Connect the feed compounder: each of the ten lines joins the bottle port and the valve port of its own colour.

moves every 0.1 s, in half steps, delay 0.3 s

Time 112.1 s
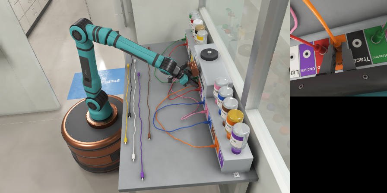C543 R553748527573569501499500600013

R498498502500500500509
hold
R498496502
hold
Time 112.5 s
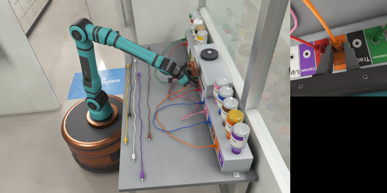C543 R553749527573568501499500600022

hold
R496494500
R488484500
R472470500500496500500
R446452499500492500500
R420436499498488500500
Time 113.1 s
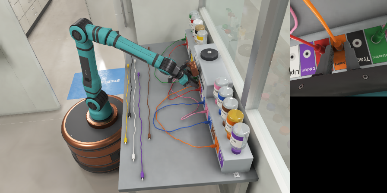C543 R553748527573568501499500600022

R392424501498480500500
R373418511500474500500
R367424541500466500500
R371436577500460500500
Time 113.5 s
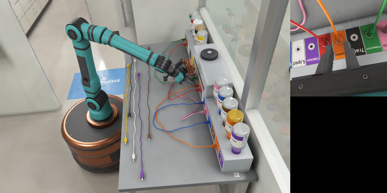C543 R542740527573568505493500600022

R383454616500454500500
R395468639500450500500
R408480655500448500500
R418488662502448501500
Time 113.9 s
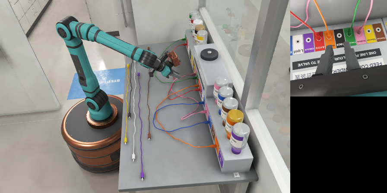C543 R524730534571568517477500597022

R426494668502448501500
R431498669502450501500
R434500671502450501500
R438502672502450501500
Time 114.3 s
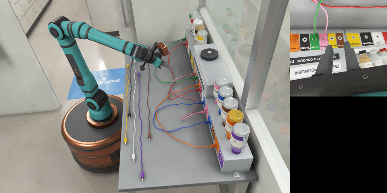C543 R510727558564568535451501587022

R441506673502450501500
R442508672500450500500
R443512673500452500500
R443516672501450502500
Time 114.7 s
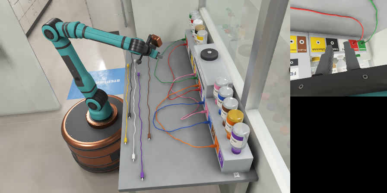C543 R500727584552568551430500571022

R444522672501450502500
R445526670501448502500
R446538666503448501500
R449548662503446501500
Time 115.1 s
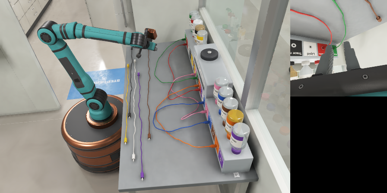C543 R491729611537569563414501551022

R455566647503448501500
R461576628502450499500
R471578592500460500500
R481572561500470500500
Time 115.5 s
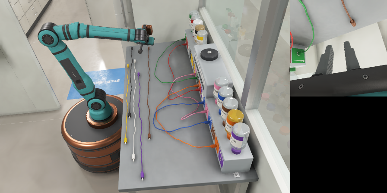C543 R483735637518569570403500525022

R489550533
R495526516502490500500
hold
hold
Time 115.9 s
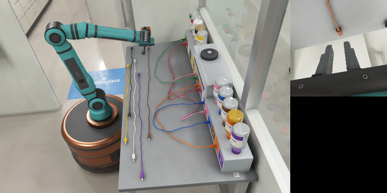C543 R479748652502569573400500503022

R498500500
hold
hold
hold
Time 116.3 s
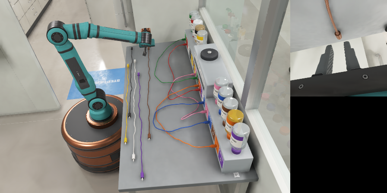C543 R479750653501568573400500501022

R498502506
R498508516
R498518530
R498526540
R498534544
R498538542500498500500
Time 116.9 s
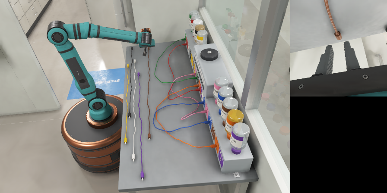C543 R479751655501568573400500501022

R498536532
R498530522
R498518512
hold
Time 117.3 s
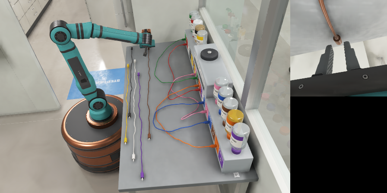C543 R479757662500568573400500500022

hold
hold
R498498500500500500478
hold
